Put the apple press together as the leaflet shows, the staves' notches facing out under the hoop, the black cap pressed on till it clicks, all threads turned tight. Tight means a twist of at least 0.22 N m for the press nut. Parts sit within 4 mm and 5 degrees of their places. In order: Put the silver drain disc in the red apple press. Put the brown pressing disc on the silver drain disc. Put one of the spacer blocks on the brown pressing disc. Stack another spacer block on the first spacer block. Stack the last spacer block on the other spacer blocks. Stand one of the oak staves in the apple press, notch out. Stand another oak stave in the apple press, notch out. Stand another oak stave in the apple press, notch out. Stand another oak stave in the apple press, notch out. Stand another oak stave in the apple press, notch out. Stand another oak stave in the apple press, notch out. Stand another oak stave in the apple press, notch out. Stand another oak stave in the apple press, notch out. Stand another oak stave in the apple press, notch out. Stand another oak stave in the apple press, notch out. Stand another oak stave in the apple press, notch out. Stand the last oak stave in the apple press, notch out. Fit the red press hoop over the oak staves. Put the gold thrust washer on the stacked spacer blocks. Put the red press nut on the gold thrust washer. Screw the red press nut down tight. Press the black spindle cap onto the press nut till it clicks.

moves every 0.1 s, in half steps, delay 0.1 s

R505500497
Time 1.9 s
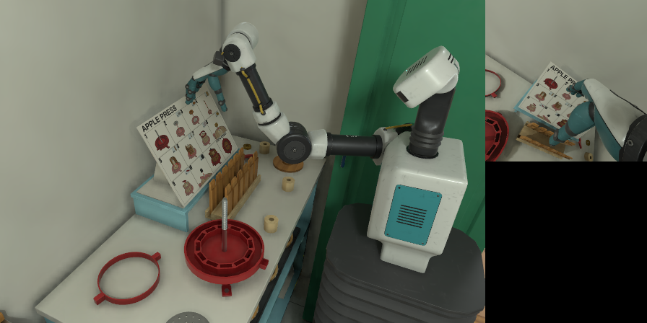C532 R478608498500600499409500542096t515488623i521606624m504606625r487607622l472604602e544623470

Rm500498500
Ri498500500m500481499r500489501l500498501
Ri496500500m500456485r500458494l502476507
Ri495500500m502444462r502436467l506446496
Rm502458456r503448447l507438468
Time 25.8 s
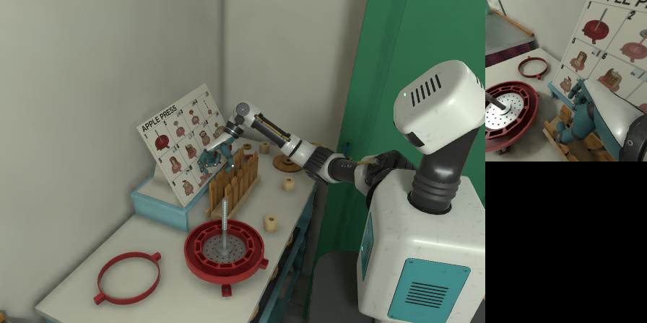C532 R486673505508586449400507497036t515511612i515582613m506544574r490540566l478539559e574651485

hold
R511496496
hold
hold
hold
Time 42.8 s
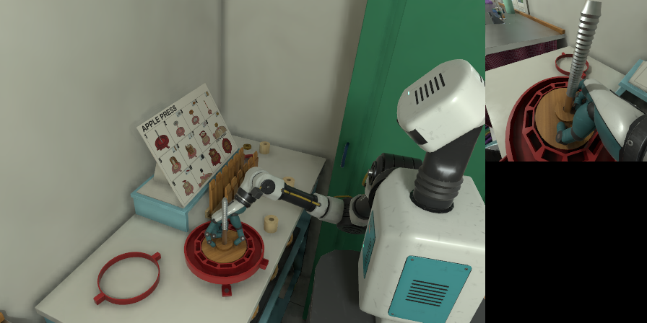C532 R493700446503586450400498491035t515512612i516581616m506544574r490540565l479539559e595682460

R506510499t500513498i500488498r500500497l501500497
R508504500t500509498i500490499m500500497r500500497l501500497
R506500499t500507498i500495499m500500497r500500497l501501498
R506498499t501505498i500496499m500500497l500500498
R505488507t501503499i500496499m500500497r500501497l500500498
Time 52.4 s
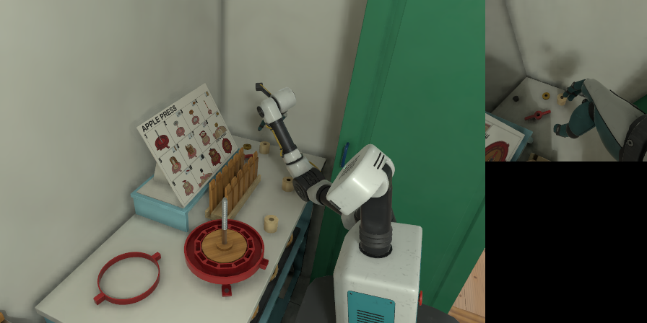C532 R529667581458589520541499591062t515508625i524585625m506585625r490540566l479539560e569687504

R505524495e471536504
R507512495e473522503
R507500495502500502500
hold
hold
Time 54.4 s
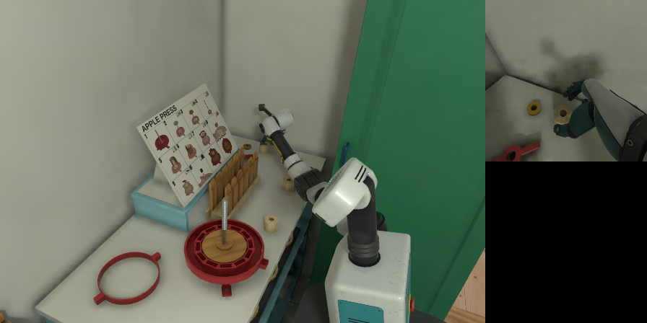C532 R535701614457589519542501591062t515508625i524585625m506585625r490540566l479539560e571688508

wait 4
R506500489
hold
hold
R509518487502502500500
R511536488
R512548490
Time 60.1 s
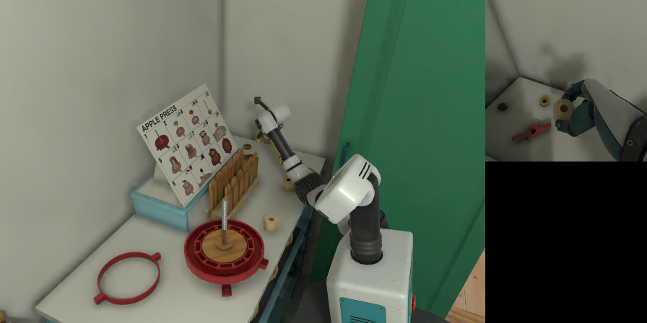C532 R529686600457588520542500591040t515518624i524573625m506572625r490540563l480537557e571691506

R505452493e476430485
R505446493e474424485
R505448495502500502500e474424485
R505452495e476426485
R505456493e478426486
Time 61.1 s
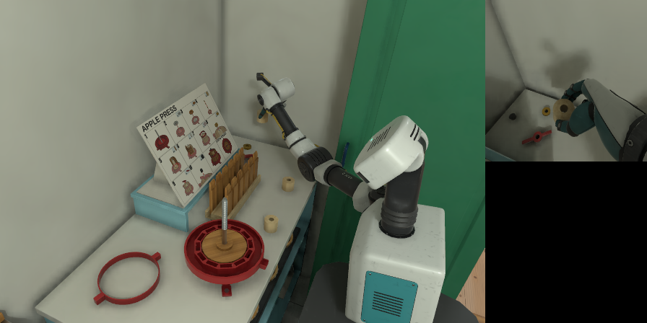C532 R529660600456588520542500591040t515518624i524573625m506572625r490540563l480537557e571659501

R506452491e478416486
R506452491e478416486
R506454491500500500500e480416488
R508456491e480416488
R508456491e482418488
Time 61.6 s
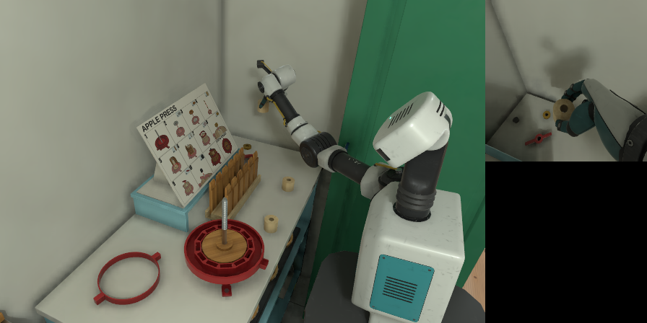C532 R529650600456588520542500591040t515518624i524573625m506572625r490540563l480537557e571646500

R508456489e482418488
R508454489e482416488
R508458489500502500500e482418488
R508460489e482422488
R509464487e484426491
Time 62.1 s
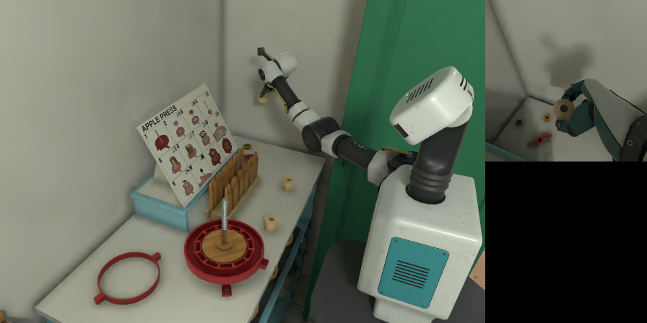C532 R529638600457588520542500591040t515518624i524573625m506572625r490540563l480537557e571630498

R509458487e484420491
R509456487e484414491
R509454487e484414491
R511454488e484414491
R511456486e484416491
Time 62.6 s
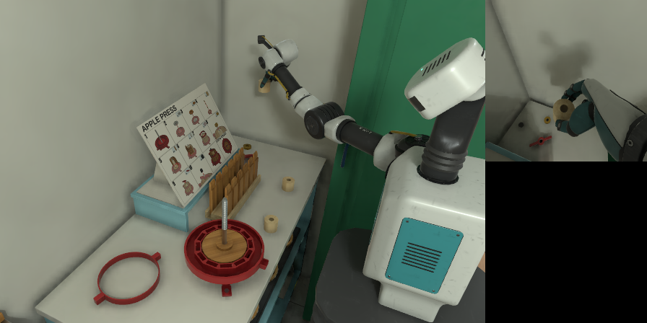C532 R529627600457588520542500591040t515518624i524573625m506572625r490540563l480537557e571616497

R509456485e483416493
R509458485e483418493
R511464486e485424493
R511472486e485434493
R511480486500502500500
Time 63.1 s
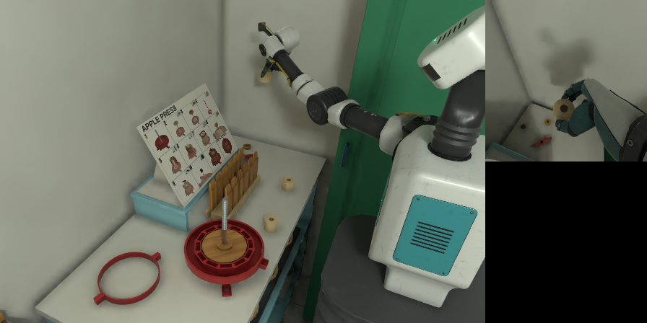C532 R529616600457588520542500591040t515518624i524573625m506572625r490540563l480537557e571605496

R511490486
hold
hold
hold
hold
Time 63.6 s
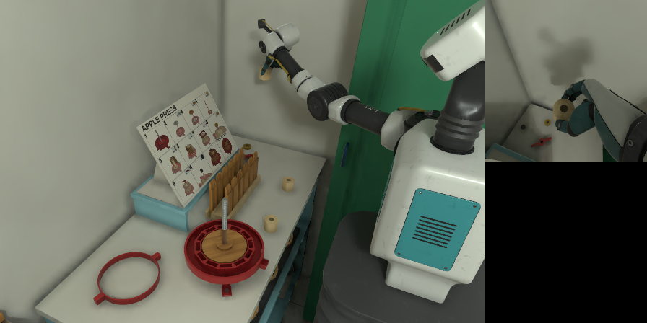C532 R528616601457588520542500591040t515518624i524573625m506572625r490540563l480537557e571603496

hold
hold
B495505510
R511500486500500500500 B487514527
B478524545
R512484470 B474529554
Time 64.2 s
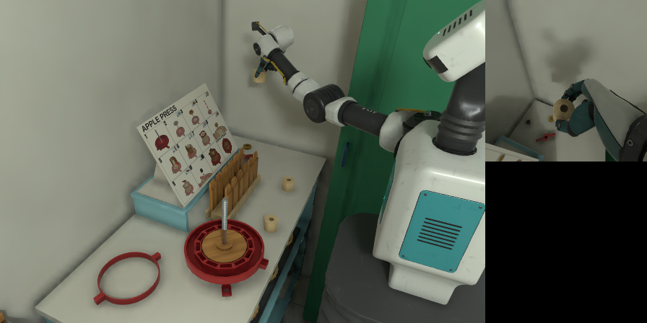C532 R516619591458590514536502593040t515518624i524573625m506572625r490540563l480537557e565603488

R510458469509502506500 B474529554
R509446484513500509500 B478524544
R511460498511500508500 B487514527
R500496498504500503500
R494518487498502498500
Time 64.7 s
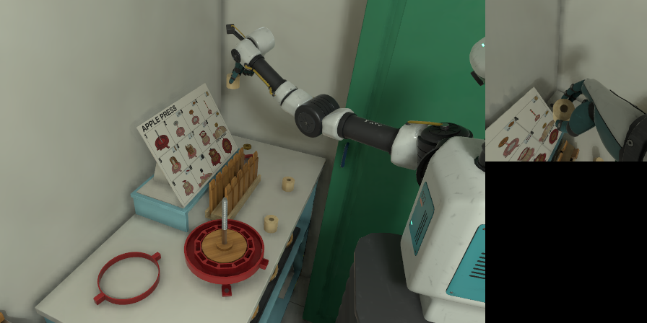C532 R497613566453587512524499597040t515518624i524573625m506572625r490540563l480537557e555603470

R493520482496500497500
hold
hold
R518490483
R514478489
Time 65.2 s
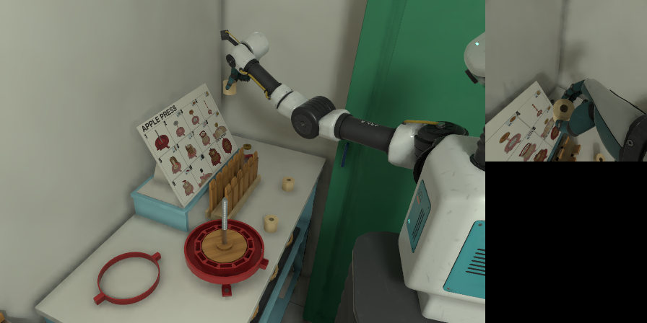C532 R495617565456589510524501597040t515518624i524573625m506572625r490540563l480537557e555604470

R510474490505500505500
R509476487
hold
R510492482504498503500
R508500469504492503500
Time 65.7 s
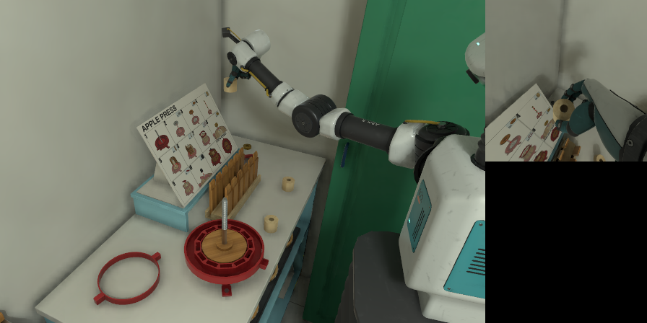C532 R495616565454588510523501597040t515518624i524573625m506572625r490540563l480537557e555604470

R509506457502486502500
R507504444502480502500
R505504432502474502500
R503510421502470502500
R501518411500464500500
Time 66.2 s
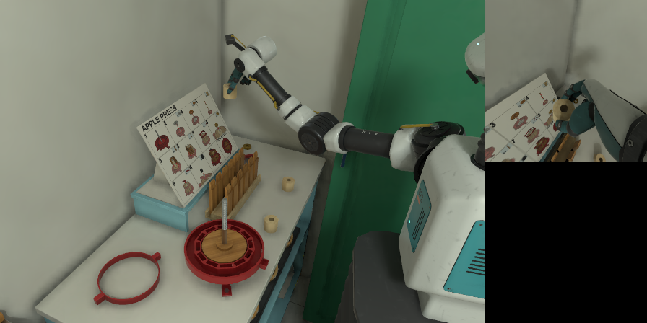C532 R495619552452588503505500600040t515518624i524573625m506572625r490540563l480537557e563621471

R500522396500458500500
R499526382500450500500
R499528371498448502500
R498528367498446502500
R496528367498446500500
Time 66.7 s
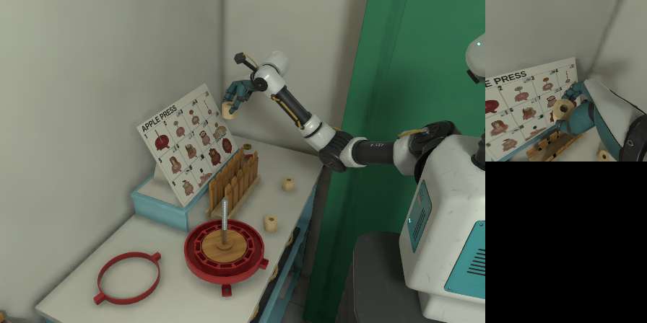C532 R494625523455588484466499594040t515518624i524573625m506572625r490540563l480537557e581635474

R494530366498444500500
R494530366498444500500
R494530364498444502500
R494528366498444502500
R492530364498444500500
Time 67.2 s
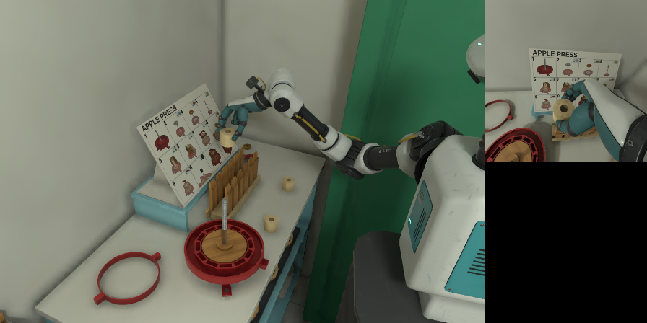C532 R494633490466588465427499568040t515518624i524573625m506572625r490540563l480537557e592641473

R492530364500446500500
R490530364500446500500
R492530368500446500500
R492528376498450500500
R494522397498460500500
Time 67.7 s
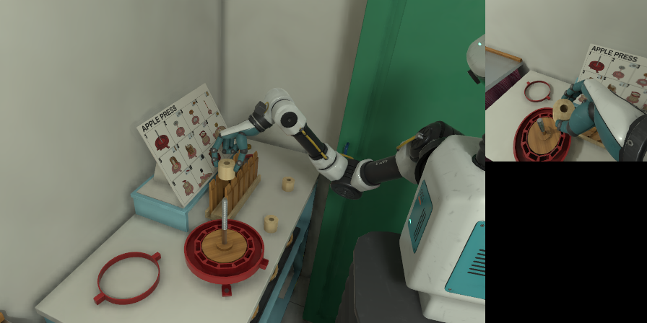C532 R494640458485588454405499530040t515518624i524573625m506572625r490540563l480537557e584652460

R495520424500470500500
R496522456500484500500
R500524482500494500500
hold
hold
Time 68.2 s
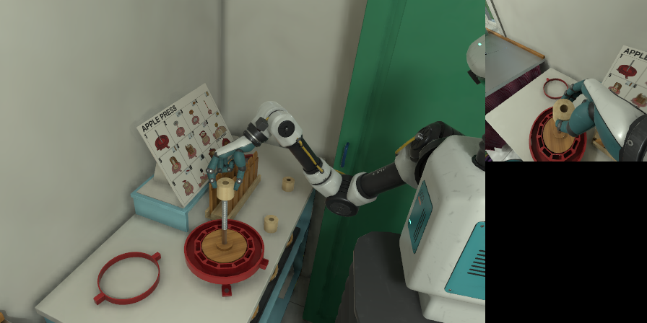C532 R494645448491587452401499517040t515518624i524573625m506572625r490540563l480537557e581657452

R499500494
hold
hold
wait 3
R499502494
R498504491
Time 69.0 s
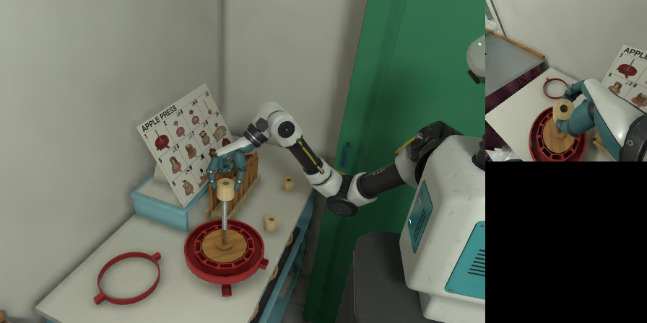C532 R493645448491587452401499517040t515518624i524573625m506572625r490540563l480537557e581657452

hold
hold
hold
R499502494
R497506493502498498500
R497510493
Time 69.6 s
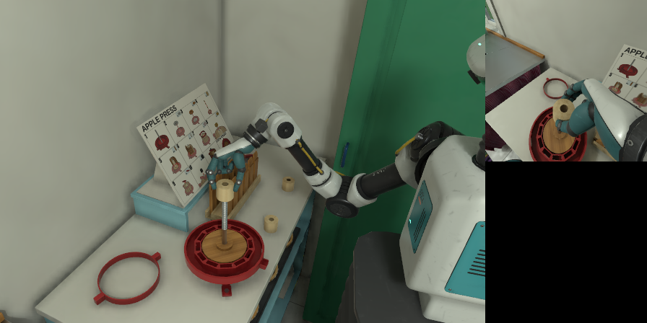C532 R493645448491588452401499517040t515518624i524573625m506572625r490540563l480537557e580658451

R497512493502500498500
R499512494502500498500
R499512494
R499514494
R499514494
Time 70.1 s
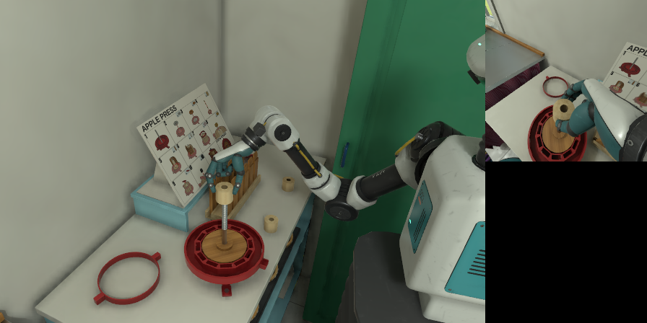C532 R493648448492588453401500517040t515518624i524573625m506572625r490540563l480537557e579659449

R501512494
hold
hold
R499502494
hold
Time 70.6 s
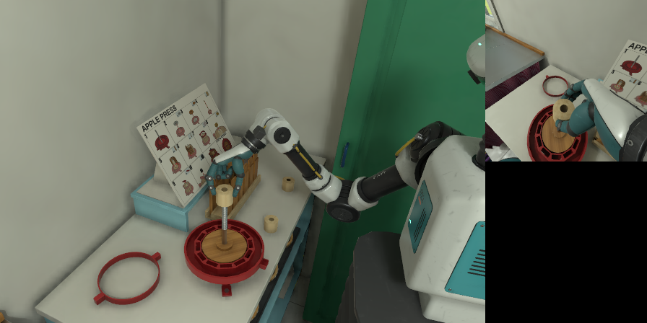C532 R493650448492588453401500517040t515518624i524573625m506572625r490540563l480537557e580659449

hold
R499516494
R499536494
R501560494
R501576494
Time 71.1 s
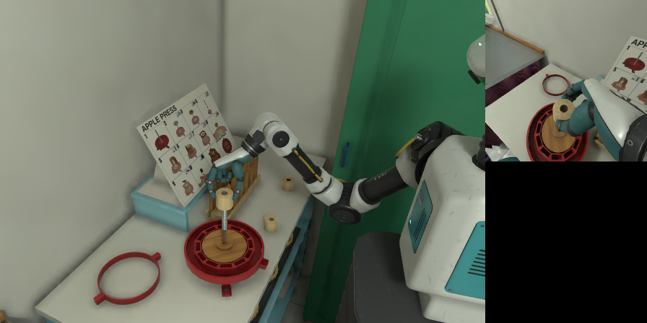C532 R493656448492588453401500516040t515518624i524573625m506572625r490540563l480537557e583661447

R501586494
R499590494
R501588496
R501588494
R501580494
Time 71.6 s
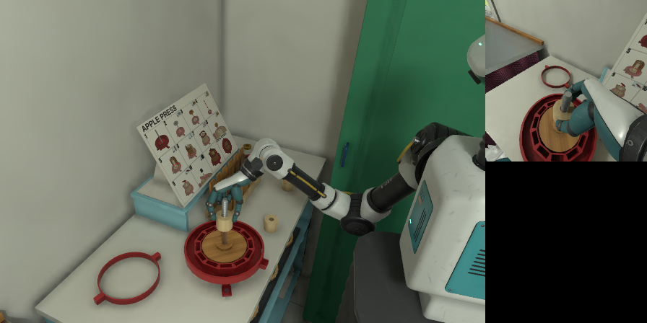C532 R493677448492588453401500516040t514518624i524573625m506572625r490540563l480537557e591667441

R501568494
R501550496
R501532496
R501520494
R501518494
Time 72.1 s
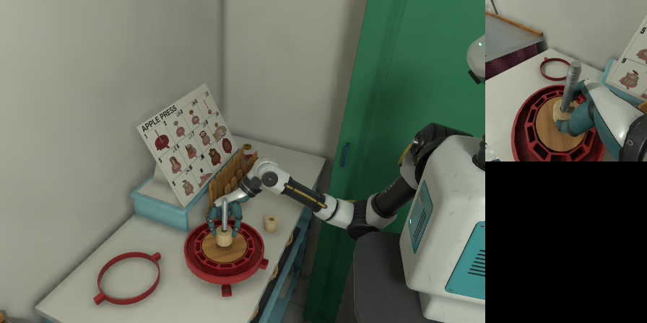C532 R493689448492588453401500517040t514518624i524573625m506572625r490540563l480537557e593669437

R501514494
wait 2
Rt501511498i499495499m500495498
Rt500503500i500499500m500499500
Rt500498500i500502500m500502500
Rt500497500i500504500m500504500
Rt500494500i500507500m500508500l500500501
Rt500489500i500511500m500512500r500500502l499501501
